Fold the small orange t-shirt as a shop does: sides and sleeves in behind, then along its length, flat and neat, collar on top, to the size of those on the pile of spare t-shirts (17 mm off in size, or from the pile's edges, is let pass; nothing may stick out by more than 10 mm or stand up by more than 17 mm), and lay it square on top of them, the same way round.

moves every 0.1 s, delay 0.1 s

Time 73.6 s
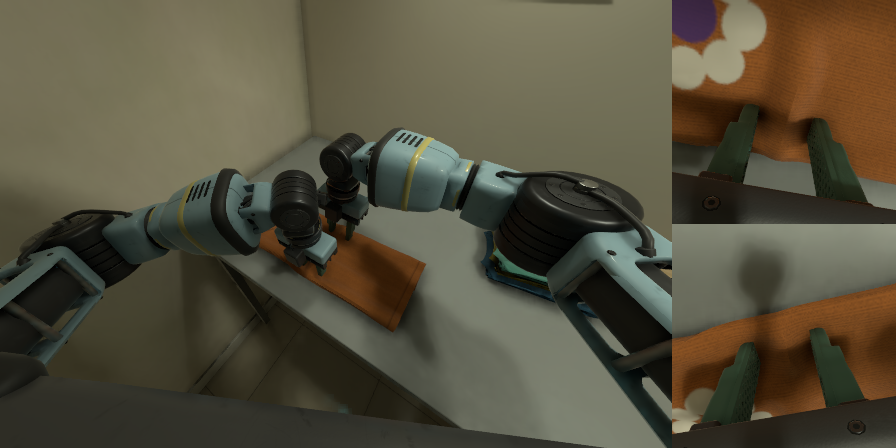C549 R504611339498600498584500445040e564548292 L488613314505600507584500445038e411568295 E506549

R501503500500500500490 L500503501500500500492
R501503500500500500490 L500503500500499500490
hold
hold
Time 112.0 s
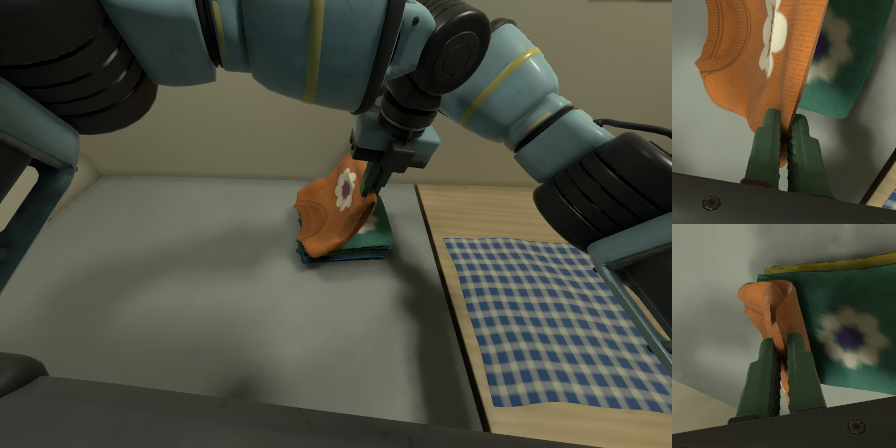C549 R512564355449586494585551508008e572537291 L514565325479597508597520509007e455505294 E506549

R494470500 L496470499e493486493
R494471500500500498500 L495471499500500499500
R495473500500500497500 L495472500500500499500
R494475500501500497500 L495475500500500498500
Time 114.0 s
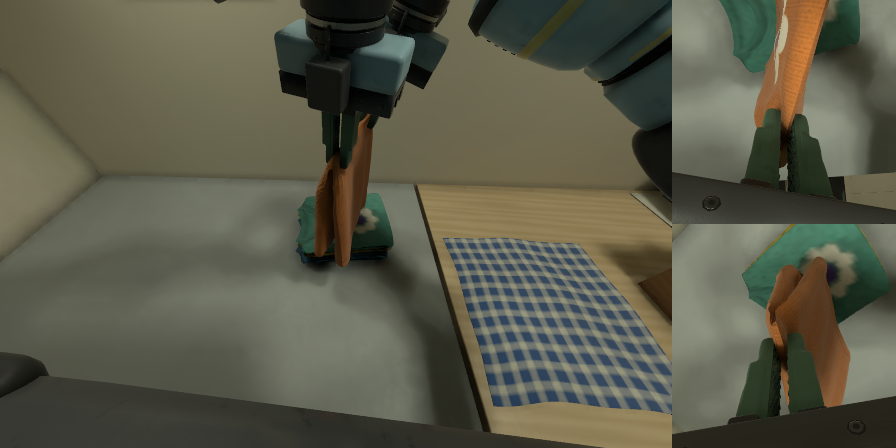C549 R514541340474596509588527461008e580519287 L501542312498599511591506459007e429495290 E506549

R506500484497513496500 L494501492499513498500e487502499
R506500484497513496500 L493501491498513499500
R505501484497513497500e508494496 L493501491498513499500
R505501483497513497500e509493495 L494501492498513498500
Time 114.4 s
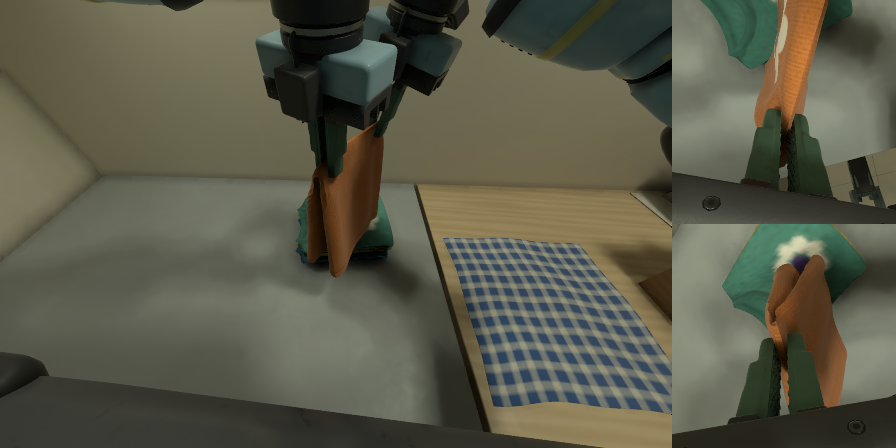C549 R517541333482598510579521443008e583518286 L498543308503600509581503441007e423496290 E506549

R505501483496512497500 L495501493498513498500
R505501483496513497500 L495501493498513499500
R504501483496513497500 L495501493498513499500
R504501482496513497500 L495501493498513499500
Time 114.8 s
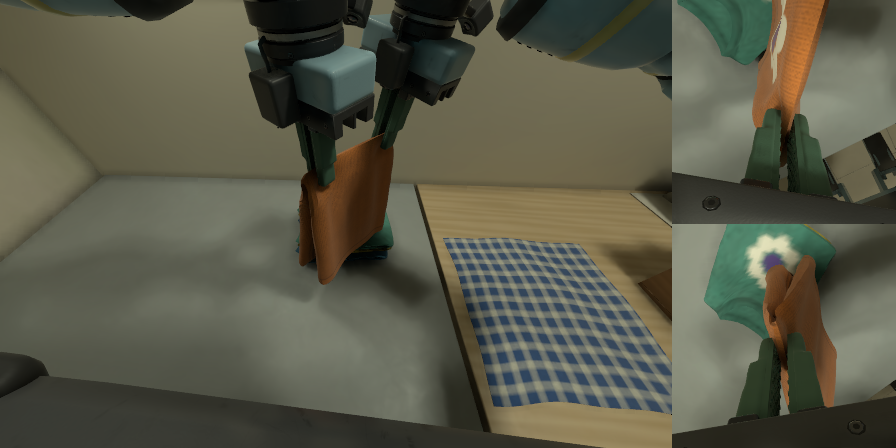C549 R519542325488599508567514427008e587516284 L496543305507600505568499427007e418499290 E506549

R504501482496513498500 L495501493498513499500
R503501482496513498500e506489494 L495501493498513499500
R503500482495513498500e506485492 L496501493498513499500
R503500481495512498500e506489493 L496501493498513500500
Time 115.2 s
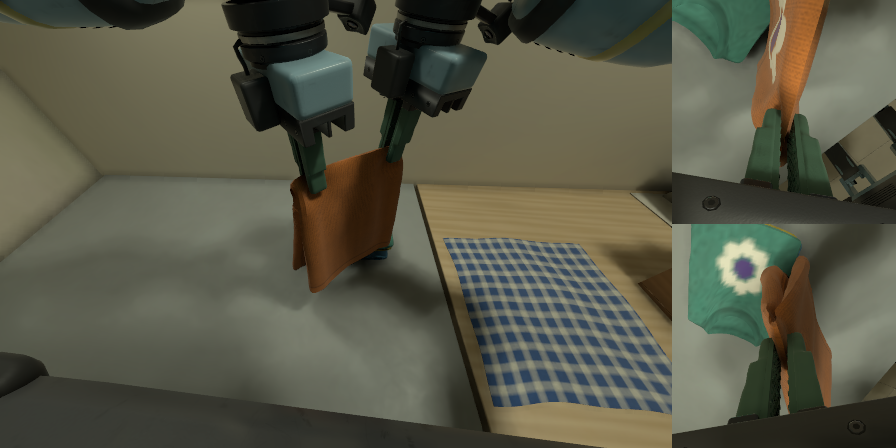C549 R520543317492600504552507415008e589513283 L494544302509600501552496415007e414502291 E506549

R503501482495512499500e505495496 L497501494498513500500
R502501482496513499500e506496496 L498500495498513499500
R502501481496513499500 L497501495498513499500
R501501481495513499500 L497501494497513500500
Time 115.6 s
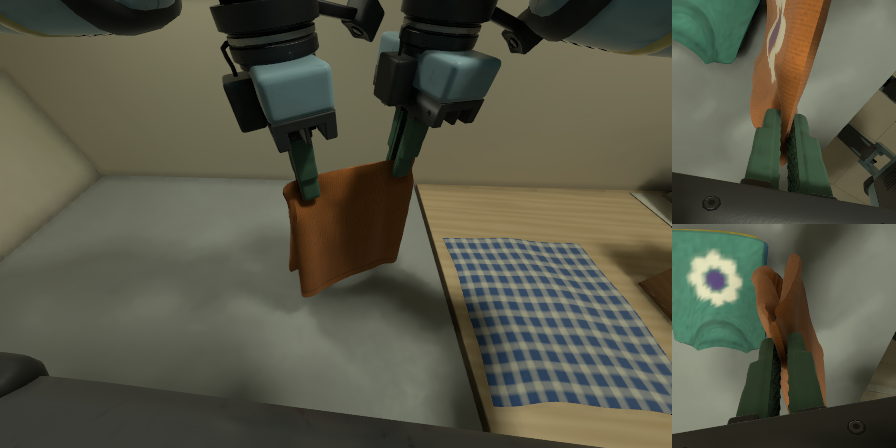C549 R521543309495600499534501406008e591510280 L493544299510599496534493406007e413505292 E506549

R501501482495513499500 L498501494497513500500e500502501
R501501482495512499500 L499501495498512500500
R501500483496511500500 L499501495498511500500
R500500484496511500500 L499501495498511500500
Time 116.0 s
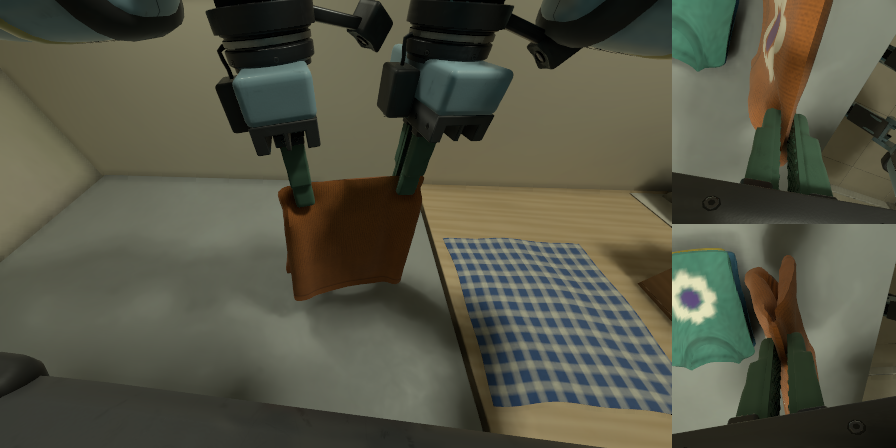C549 R522543301495600493516494401008e594509279 L492544297509599491516489402007e413506292 E506549

R500501486496510500500 L499501496498510500500
R500501487497509500500 L500500496499509500500
R500500488497508501500 L500500497499508500500
R500500490497507501500 L500501497499507500500
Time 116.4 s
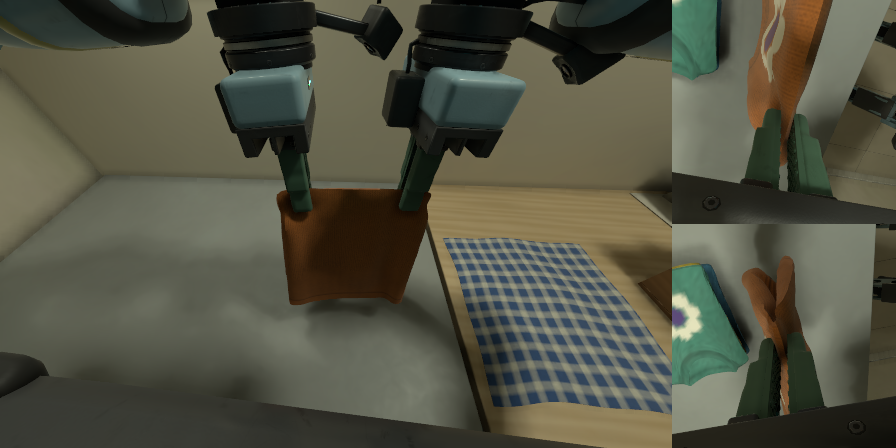C549 R522544295494599489501489401008e596508278 L492545295508599487501487401007e413508293 E506549

R500501492498506500500e503497497 L500501498499506500500
R500501493498505500500e504496496 L499500498499505501500
R500500494498504500500 L499500498499504500500
R500499496 L500500499499503500500
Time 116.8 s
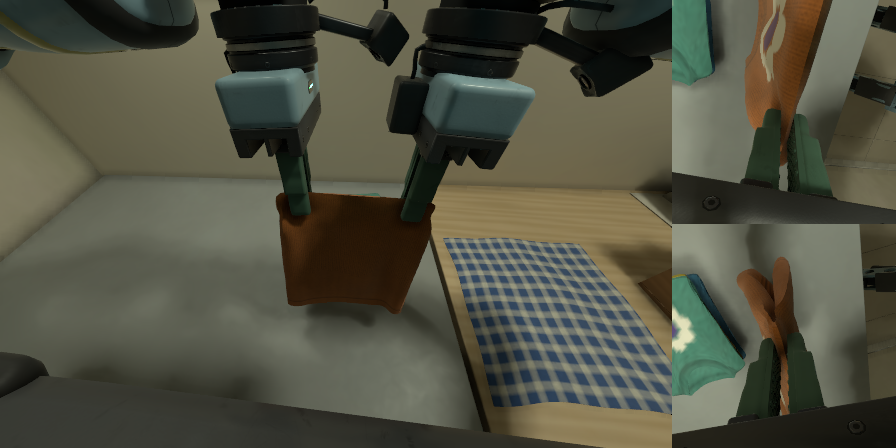C549 R522544291492599486493486401008e597507276 L492545294506599485493485401007e414509294 E506549

R499500498499501500500
hold
R500500500
hold
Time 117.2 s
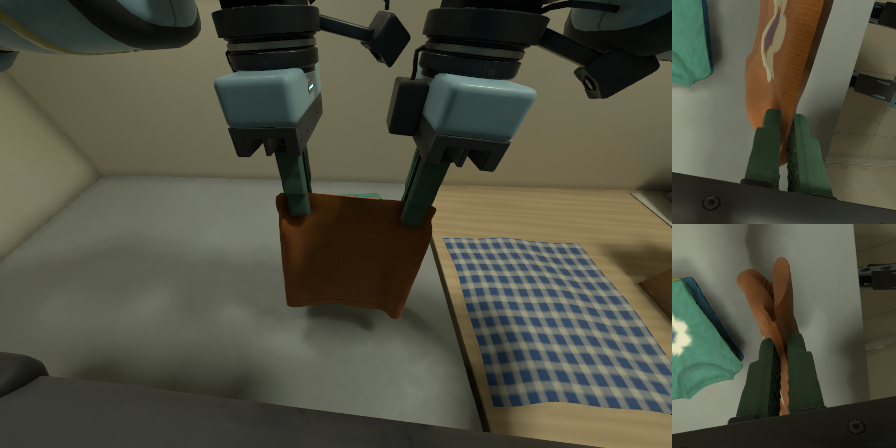C549 R522544290492599485491485402008e597507276 L492545294506599484491485402007e415510294 E506549

hold
hold
hold
hold
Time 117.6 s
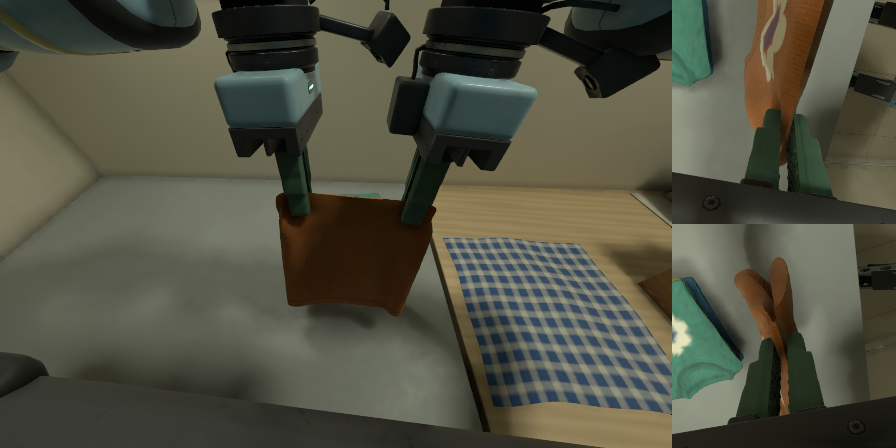C549 R522544290492599485491485402008e597507276 L492545294506599484491485402007e415510294 E506549

hold
hold
hold
hold
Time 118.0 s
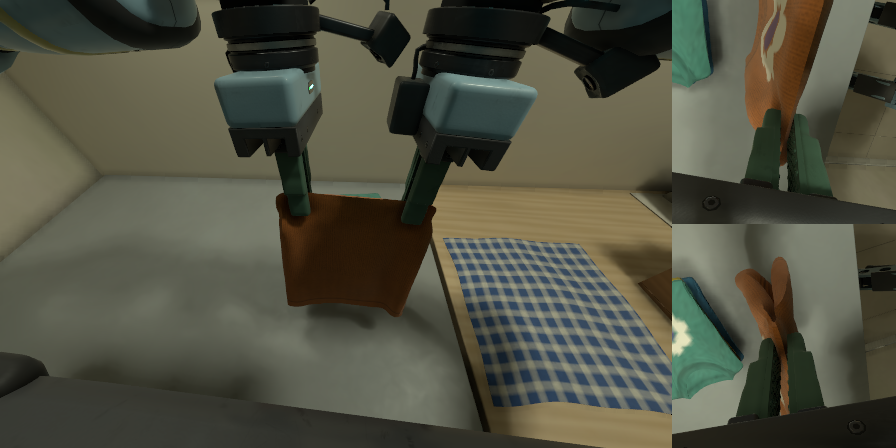C549 R522544290492599485491485402008e598507276 L492545294506599484491485402007e415510294 E506549

hold
B494502501
B484506502
B473510503
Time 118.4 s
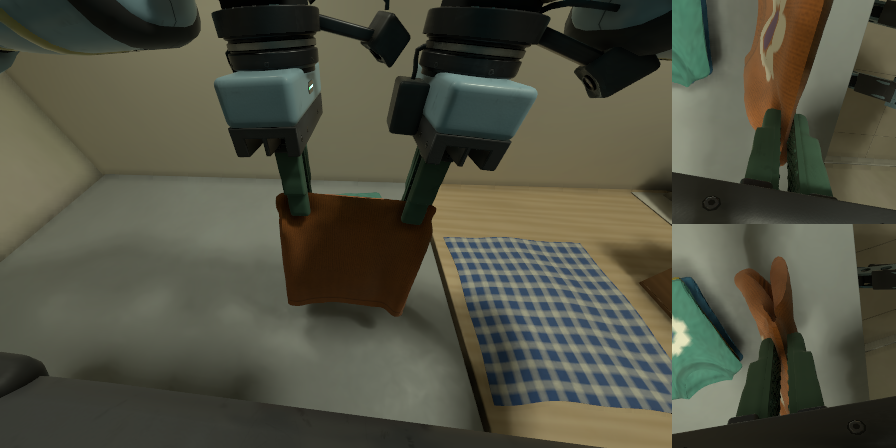C549 R522544290492599485491484402008e597507276 L492545294505599484491485402007e414509294 E506549

R498498496501500500500 B462514503
L499499497 B453517504
B447520505
B443521505
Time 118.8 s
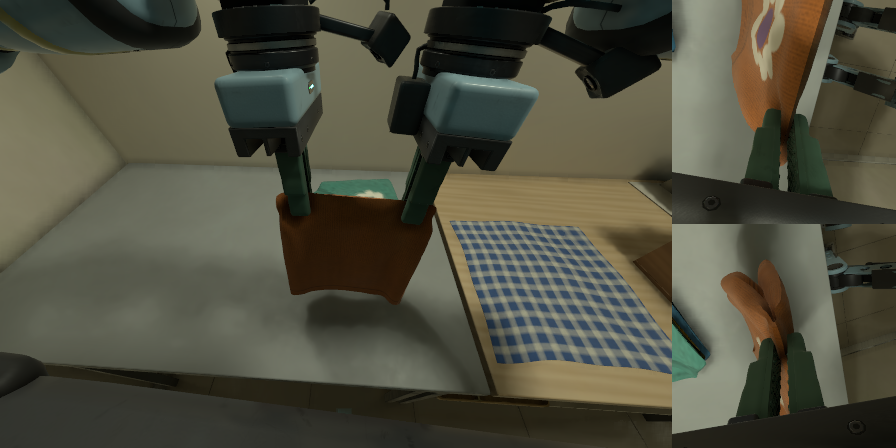C549 R522544291492599485491485402008e599507279 L492545294505599484491485402007e416509297 E506549

B440522505
B439522506
R500500499 B441521506
B446519505
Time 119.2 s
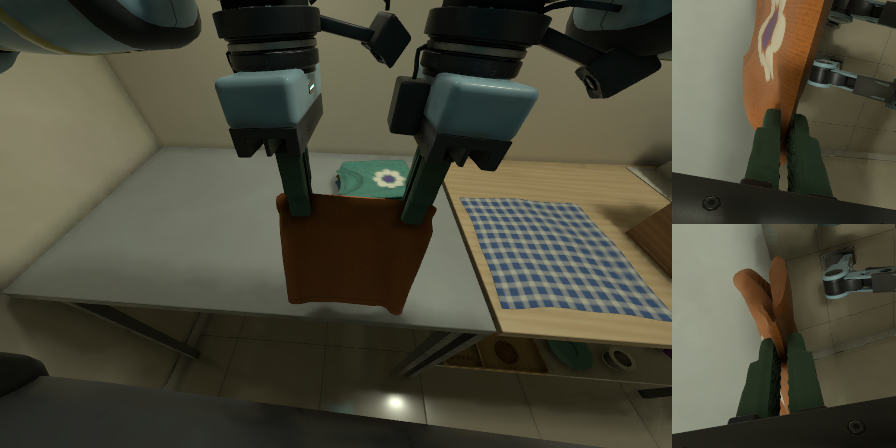C549 R522544291492599486491485402008e598507276 L492545294506599484491485402007e415510294 E506549

B452517504
L501500502500500500500 B460515504
B469512503
B480508502
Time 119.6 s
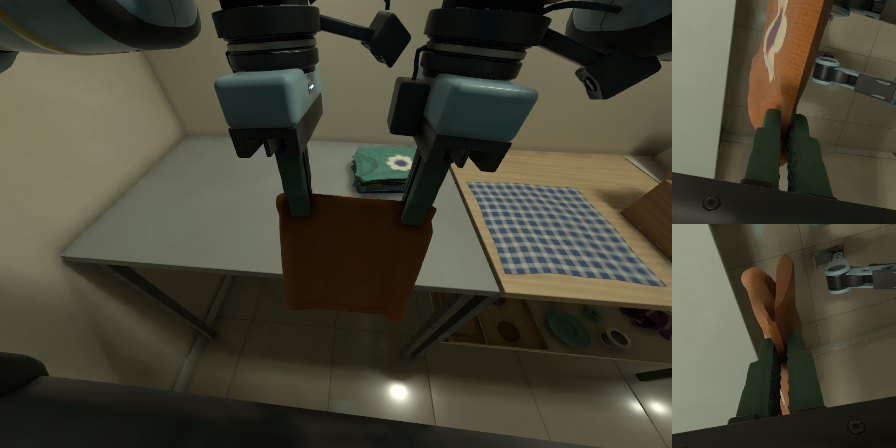C549 R522544291492599486491485402008e598507277 L492545294506599485491485402007e415510295 E506549

B491503501
hold
hold
hold
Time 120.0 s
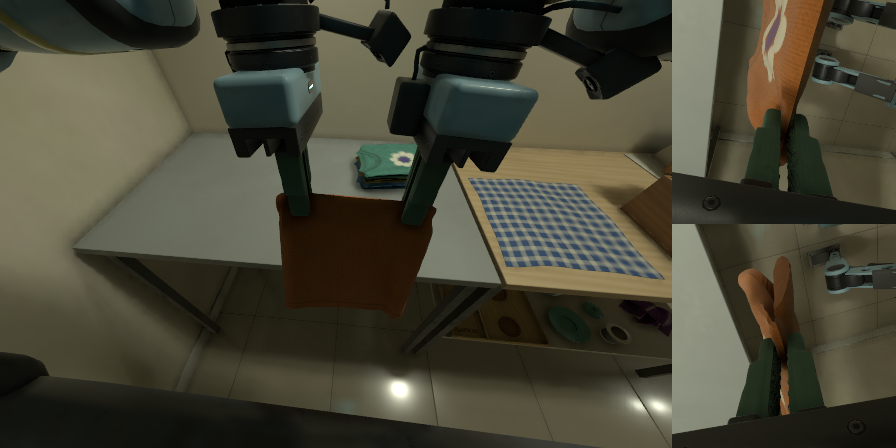C549 R522544290492599486491485402008e597507276 L492545294506599484491485402007e414509294 E506549

L499500499
hold
hold
hold
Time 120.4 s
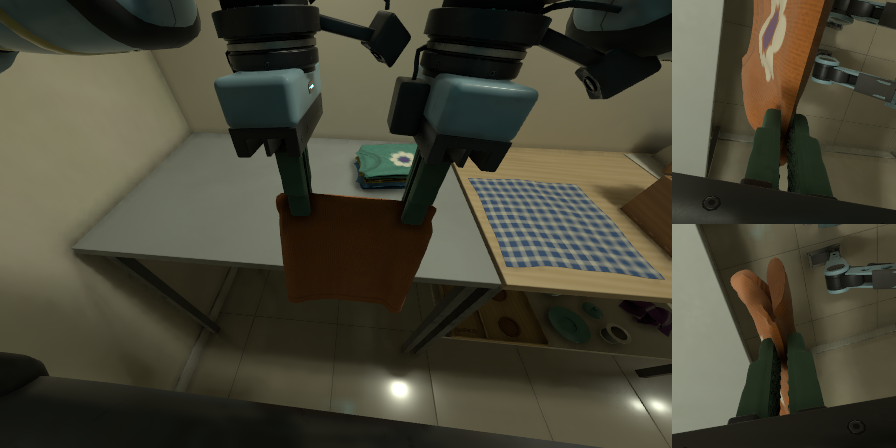C549 R522544290492599486491485402008e598507276 L492545294506599484491485402007e415510295 E506549

hold
hold
hold
hold
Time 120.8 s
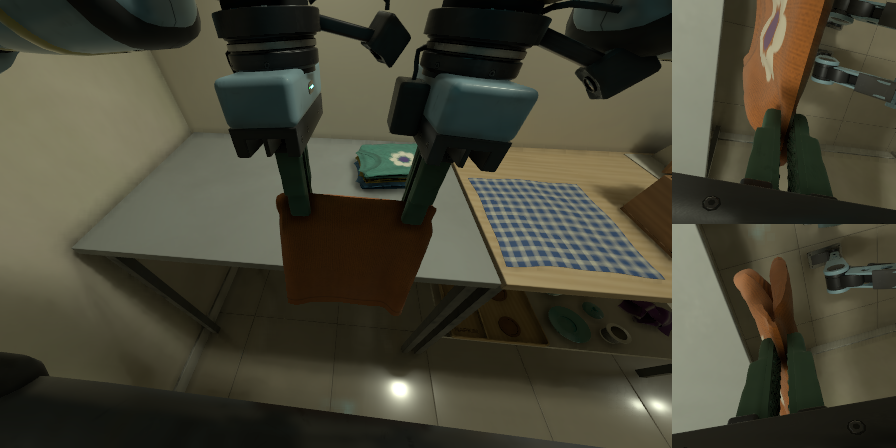C549 R522544290492599486491485402008e598507276 L492545294506599484491485402007e415510295 E506549

hold
hold
hold
hold
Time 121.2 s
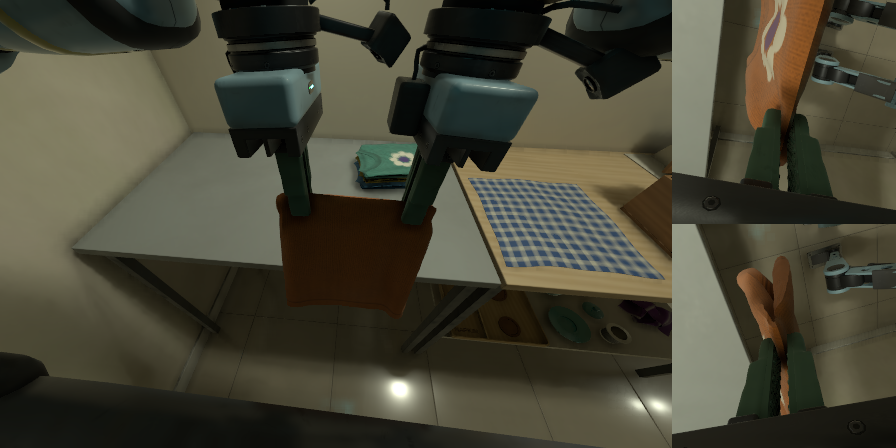C549 R522544290492599486491485402008e598507276 L492545294506599484491485402007e415510294 E506549

hold
hold
hold
hold
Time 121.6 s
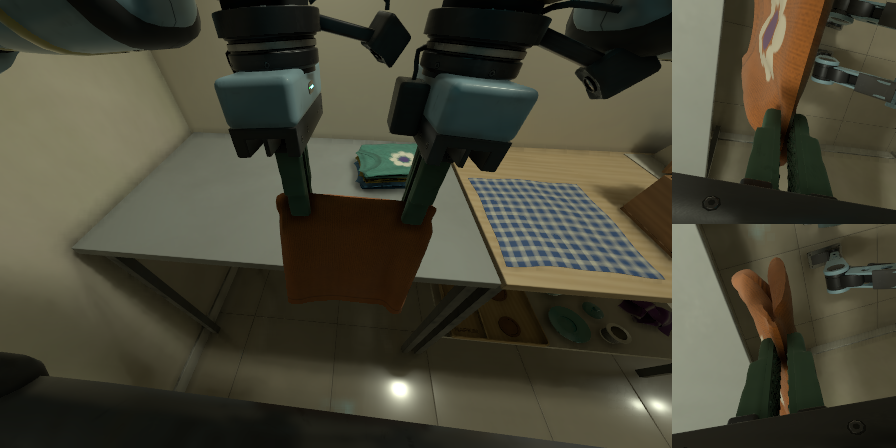C549 R522544290492599486491485402008e598507276 L492545294506599484491485402007e415510294 E506549

hold
hold
hold
hold
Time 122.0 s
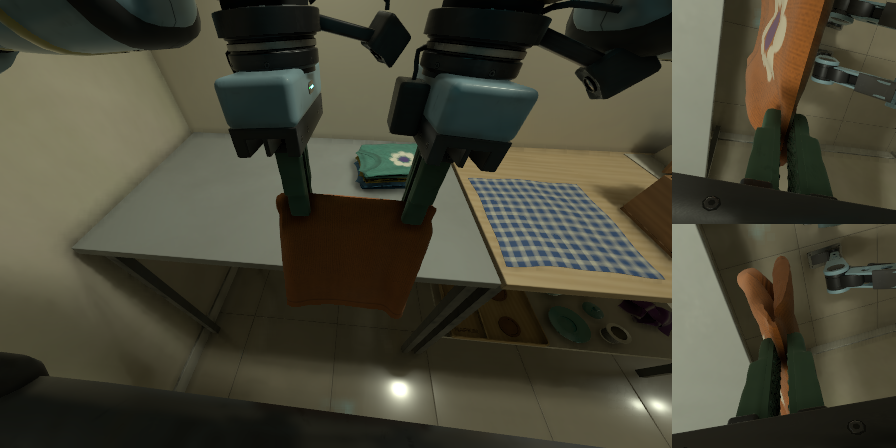C549 R522544290492599486491485402008e598507276 L492545294506599484491485402007e415510294 E506549

hold
hold
hold
hold
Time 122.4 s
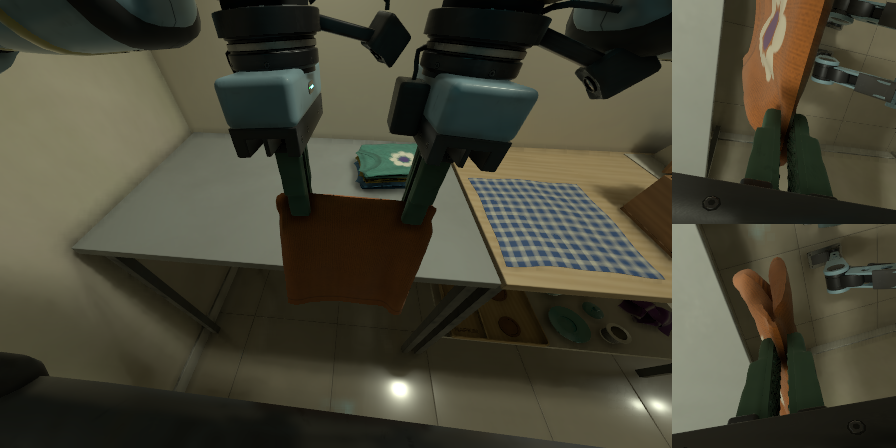C549 R522544290492599486491485402008e598507276 L492545294506599484491485402007e415510294 E506549

hold
hold
hold
hold
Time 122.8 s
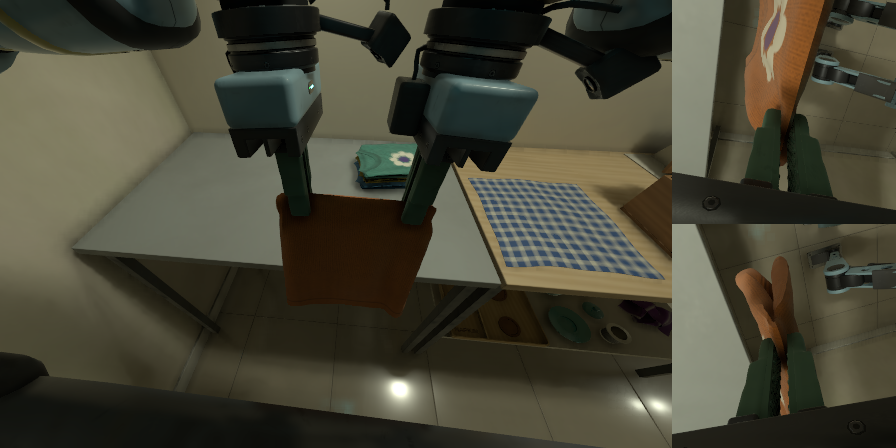C549 R522544290492599486491485402008e598507276 L492545294506599484491485402007e415510294 E506549

hold
hold
hold
R500504500 L500504500
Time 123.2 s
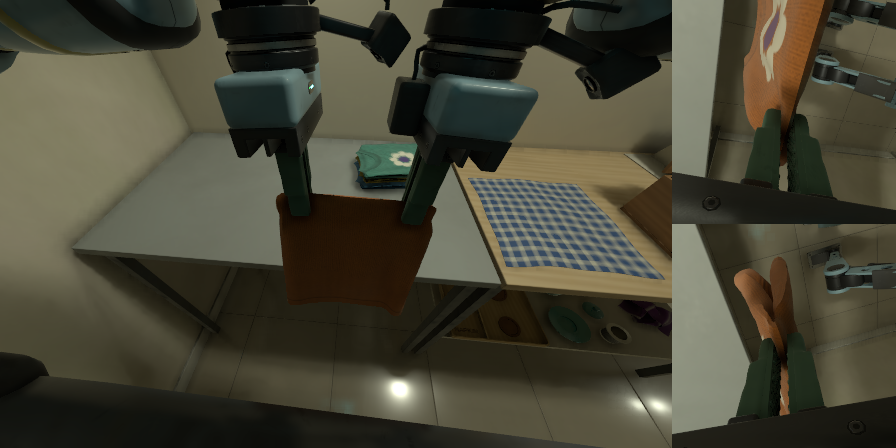C549 R522544290492599486491485402008e598507276 L492545294506599484491485402007e415510294 E506549

R500509500 L500508500
R500514500 L500514500
R500518500499500500500 L500519500499500500500
R500523500 L500523500
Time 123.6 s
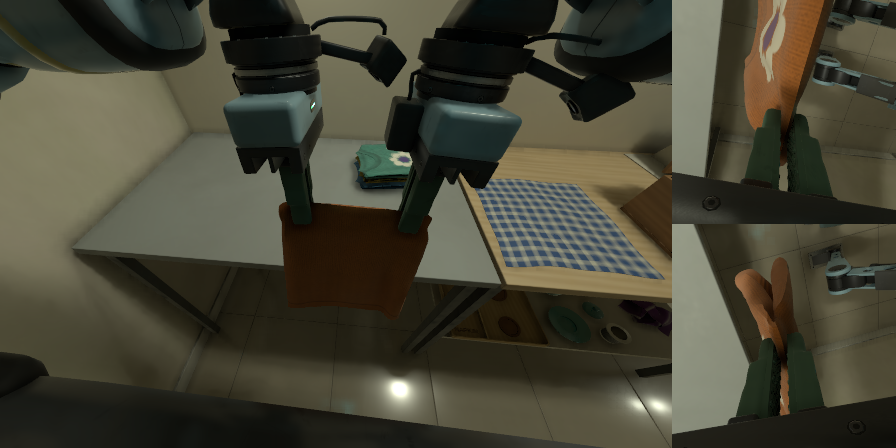C549 R522548290492599486491485402008e598509277 L492550294506599484491485402007e414511295 E506549

R500526500 L500525501499500500500
R500526500499500500500e504510502 L500527500499500500500
R500526500498500500500 L500527500499500500500e497513503
R500527500 L500527500498500500500e497510502
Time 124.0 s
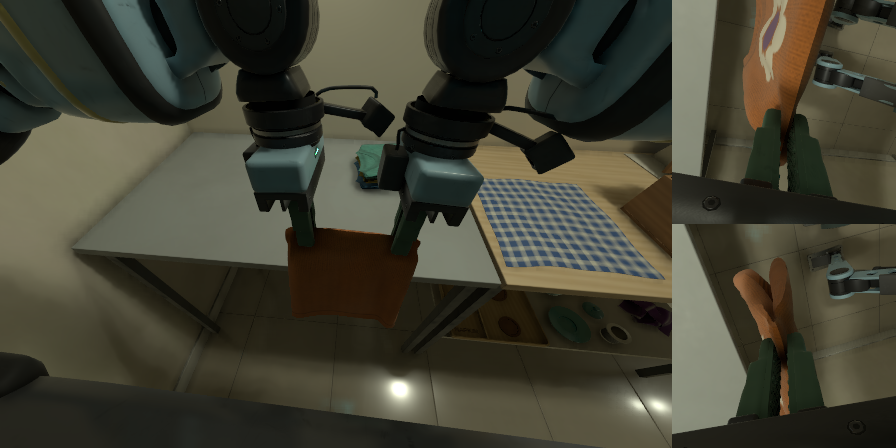C549 R522560290492598484491483402008e599514278 L492561294506598483491483402007e413518297 E506549

R501527500499500501500 L500527500e499513503
R500527500498501501500 L500527500498500500500e499514503
R500527500 L500527500e500515503
R500527500498500500500 L499527501498500500500e498517503
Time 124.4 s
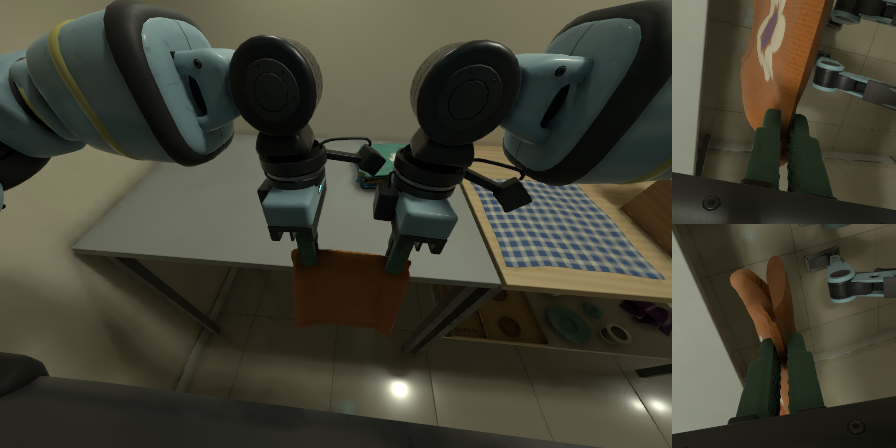C549 R522572290491598481491480402008e600520280 L492573294505598480491480402007e412523298 E506549

R500528500 L500527501e499515503
R500529501498500500500 L500529501498500500500
R500529500498500500500 L500529501498500500500
R500528501498500501500 L500529502498500501500
